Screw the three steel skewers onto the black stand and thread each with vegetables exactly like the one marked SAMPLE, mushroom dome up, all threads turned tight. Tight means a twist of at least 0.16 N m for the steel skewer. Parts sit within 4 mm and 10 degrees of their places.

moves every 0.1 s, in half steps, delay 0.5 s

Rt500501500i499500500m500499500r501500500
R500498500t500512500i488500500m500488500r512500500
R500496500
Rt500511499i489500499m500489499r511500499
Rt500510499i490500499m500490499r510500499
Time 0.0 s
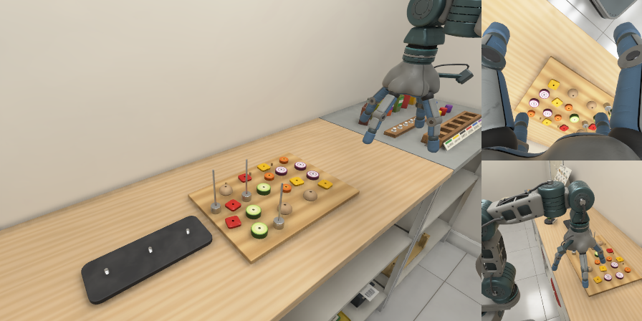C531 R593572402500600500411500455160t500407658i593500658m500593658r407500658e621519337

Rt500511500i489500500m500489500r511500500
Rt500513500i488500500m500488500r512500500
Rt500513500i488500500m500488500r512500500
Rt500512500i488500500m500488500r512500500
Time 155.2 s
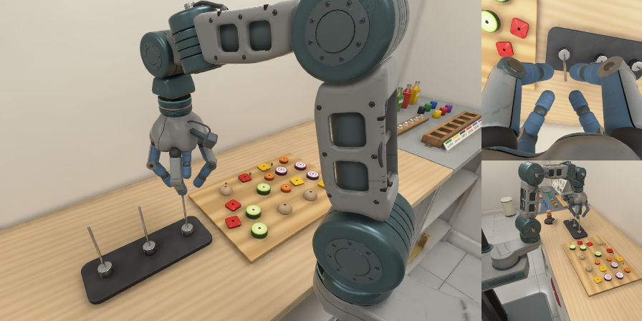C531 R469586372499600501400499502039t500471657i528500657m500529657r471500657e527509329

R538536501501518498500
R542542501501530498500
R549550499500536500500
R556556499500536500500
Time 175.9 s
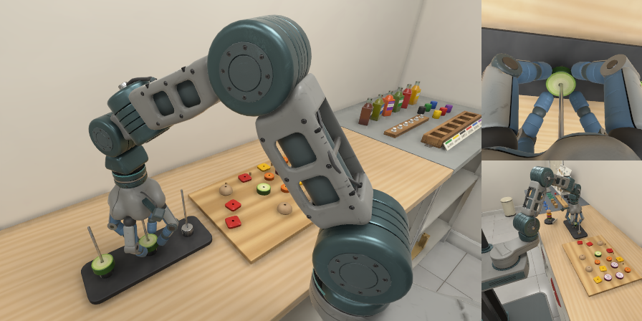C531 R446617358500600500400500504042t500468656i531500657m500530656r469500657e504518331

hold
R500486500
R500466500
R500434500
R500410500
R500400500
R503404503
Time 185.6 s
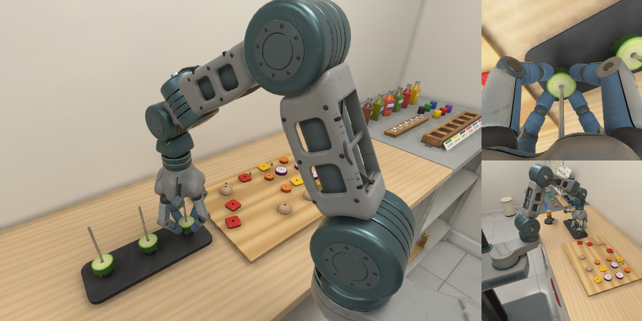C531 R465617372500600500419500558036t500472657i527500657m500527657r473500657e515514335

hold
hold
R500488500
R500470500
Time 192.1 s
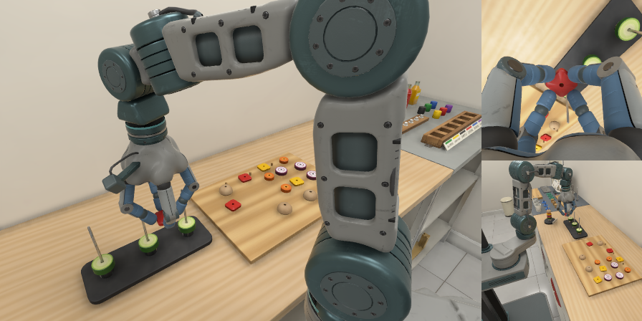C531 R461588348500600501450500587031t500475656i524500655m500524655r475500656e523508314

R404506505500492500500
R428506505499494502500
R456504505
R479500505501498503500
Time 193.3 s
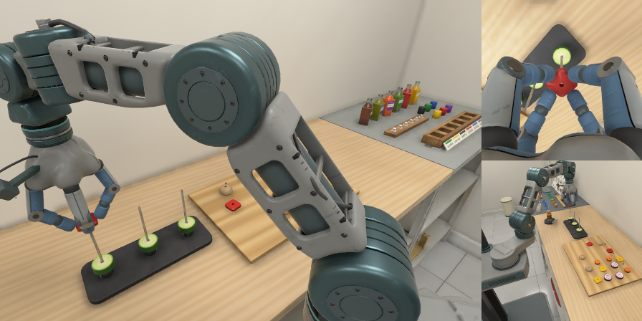C531 R427587344500600500441500581031t500475656i524500655m500524655r475500656e495522319

R500554500
R500574500
R500582500
R502578501
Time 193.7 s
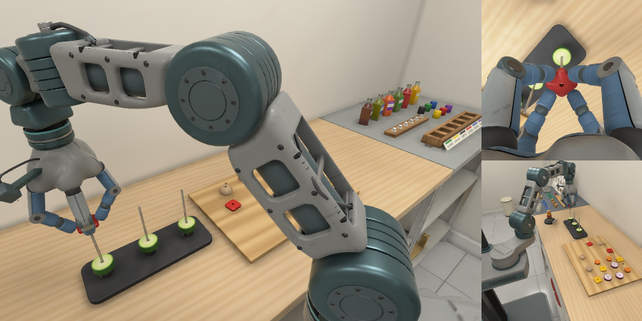C531 R427589344500600500441500581031t500475656i524500655m500524655r475500656e495521319

R502558501
R502536501t500504498i492501497m500492497r509501496
R500514500t500501500i497500499m500497499r503500499
R500504500t500499500i501500500m500501500r499500500
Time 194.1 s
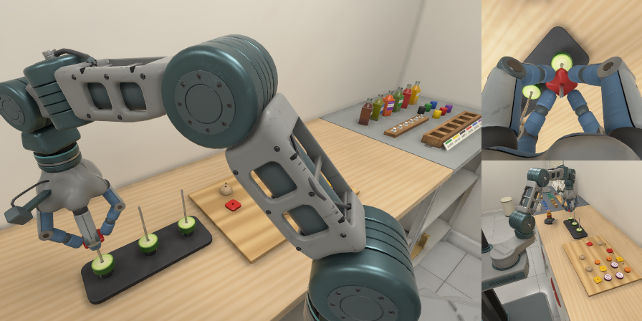C531 R427601344500600500441500581031t500475656i525500655m500525656r476500656e494523320

Rt500497500i503500500m500503500r497500500
hold
hold
hold
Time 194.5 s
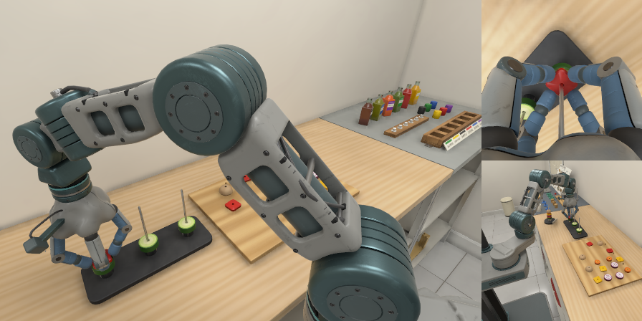C531 R427614344500600500441500581031t500475656i525500655m500525656r476500656e491525321

Rt500498501i502500501m500502501r498500501
Rt500497501i503500501m500503501r497500501
Rt500497501i504500501m500504501r496500501
Rt500498501i503500501m500503501r497500501
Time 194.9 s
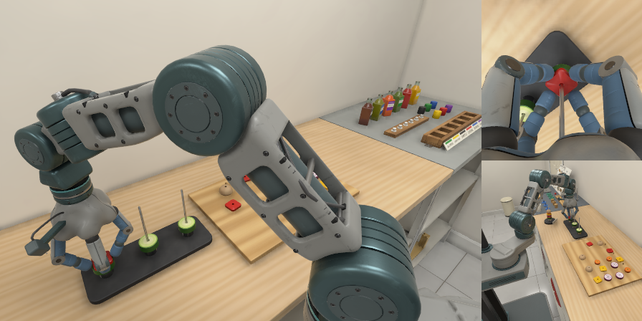C531 R427614344500600500441500581036t500472656i527500656m500527656r473500656e491525321

R500498500
R500486500
R500470500
R500442500r499500500
R502420501
R502408501
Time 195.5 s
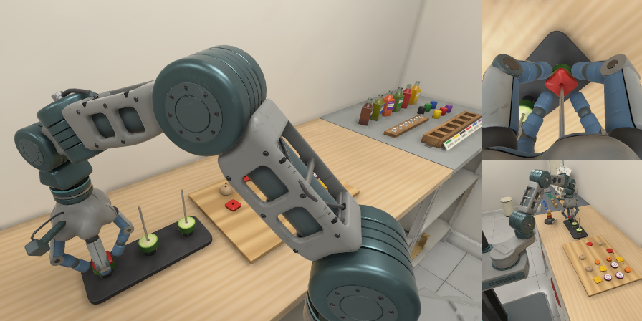C531 R427614344500600500441500581044t500468657i531500657m500531657r469500657e491525321

R504410501
R519424513
R538442531498496499500m500499500
R559460549t500503499i495500498m500495498r505500498
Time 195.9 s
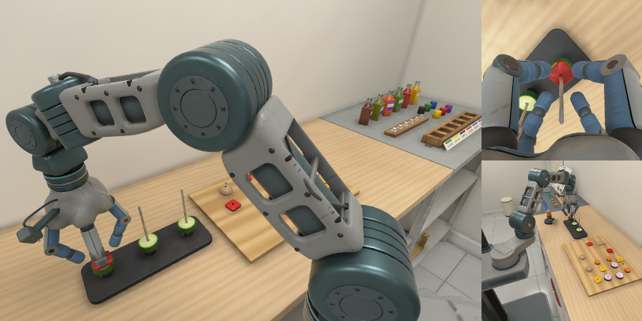C531 R427605344500600500441500581044t500468657i532500657m500532657r468500657e493523320

R575474562501496498500t500500501i500500501m500499500r500500501
R581480564501494498500t500503499i495500499m500495499r505500499
R583482565500494500500t500499500i502500501m500502501r499500501
R582486566498494499500
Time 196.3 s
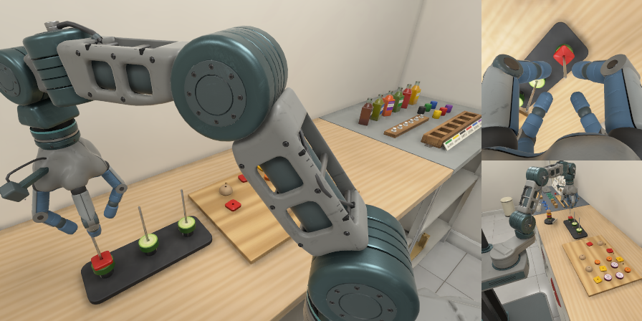C531 R430587346499600500441499581044t500468657i532500657m500532657r468500657e497520320

R582490566499494497500
R582500566501494498500e542488513
R581510564
R576532560500496500500
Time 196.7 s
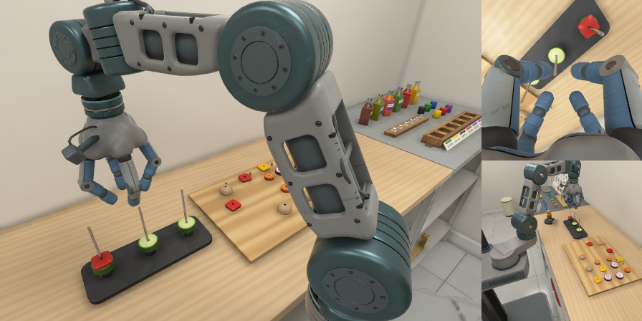C531 R445582358499600500438499578039t500470657i529500657m500528657r471500657e508515324

R569552555501496498500
R562568551501496498500
R556574544500496500500
R556578544500496500500
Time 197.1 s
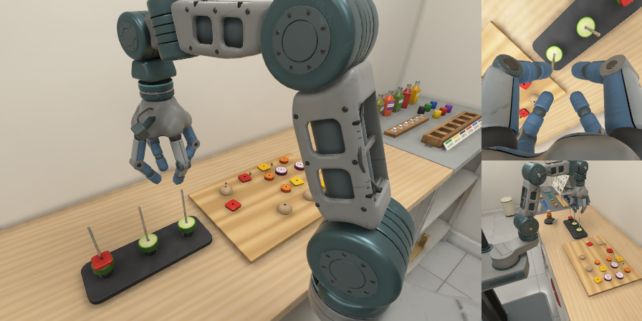C531 R463581373499600500434500575043t500469657i531500657m500531657r469500657e519511328

R554580543
R549576540500498500500
R544568536500496500500
R535550526
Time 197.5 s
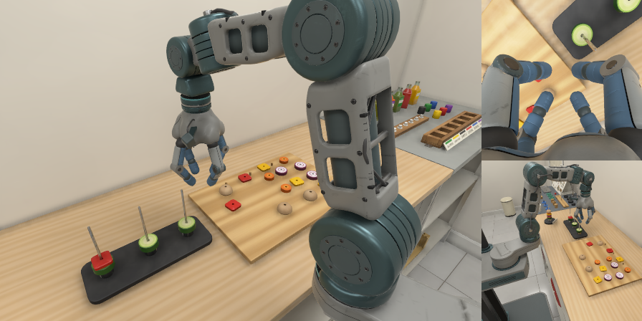C531 R478593384500600500432500573043t500469657i531500657m500531657r469500657e525510333

R522530515
R508512507
R501504503
hold
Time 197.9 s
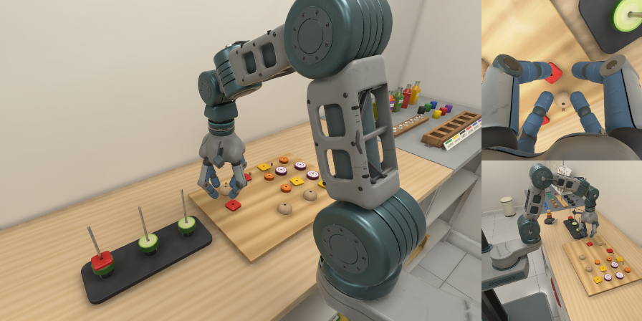C531 R489609393500600499430501572043t500469657i531500657m500531657r469500657e527512341

hold
R501508498
R500520500
R500528500
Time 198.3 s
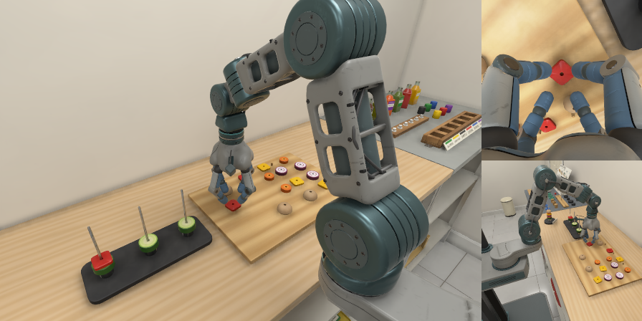C531 R493615396500600499430500571043t500469657i531500657m500531657r469500657e528513346

R500530500
R500526500
R500520500
R500514500
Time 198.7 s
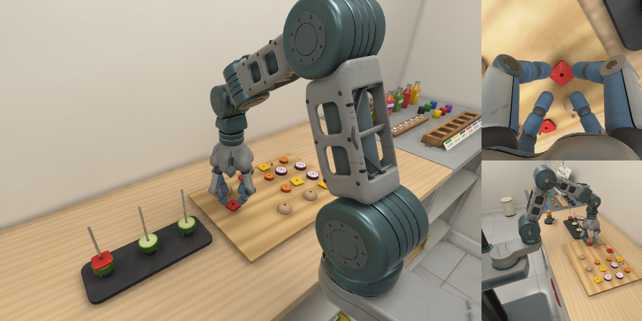C531 R493617396500600500430500571043t500469657i531500657m500531657r469500657e528513346

R501514498
hold
R500514500t500511500i489500500m500490500r510500500
Rt500502500i495500499m500495499r504500499
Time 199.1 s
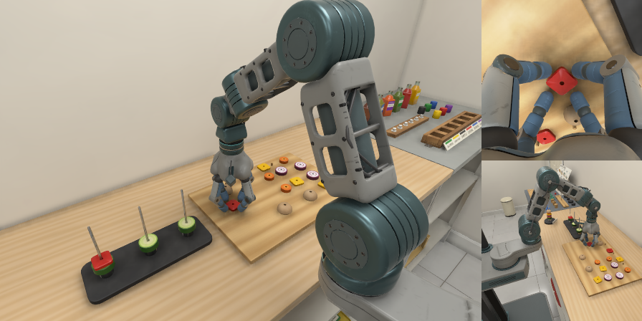C531 R493623396500600499430500571043t500469657i531500657m500531657r469500657e526515348

Rt500506498i489500496m500489496r511500496
Rt500508496i485500493m500484493r515500493
R501512498r514500495
R501506498i487500495m500487495
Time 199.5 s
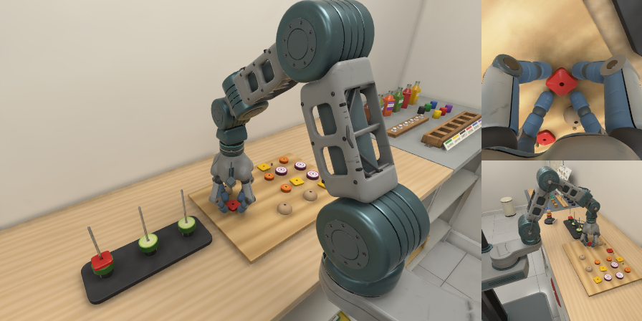C531 R493623396500600500430500571043t500469657i531500657m500530657r470500657e526515349

R501500498
R501494498
R501482498
R500464500
R500458500
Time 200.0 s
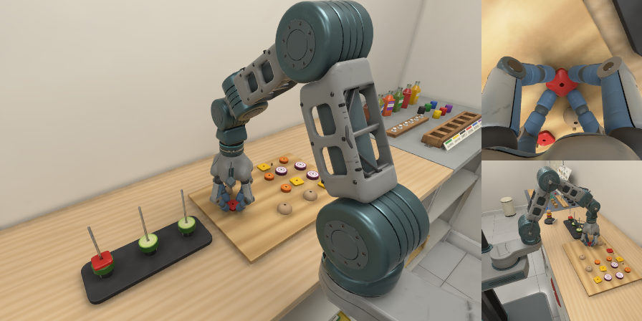C531 R493623397500600500430500571030t500475656i525500656m500524656r476500656e525515349

R500464500
R500478500
R500490500
hold
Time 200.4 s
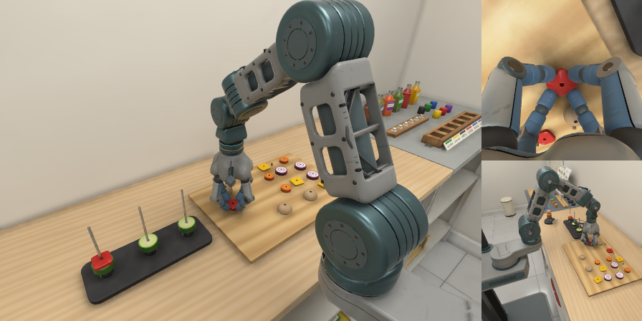C531 R493622396500600500430500571030t500475656i525500656m500524656r476500656e526515348

hold
hold
R493492495
R485478488
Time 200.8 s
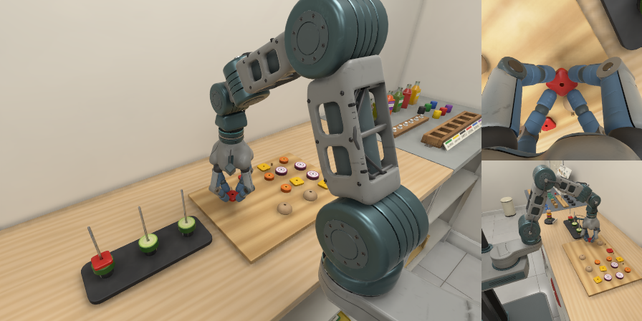C531 R493614396500600500430500571030t500475656i525500656m500524656r476500656e528513345

R471458474500502500500
R457440465500504500500
R449430458500506500500
R444426456500506500500
R443426453500506500500i487499495r513499494
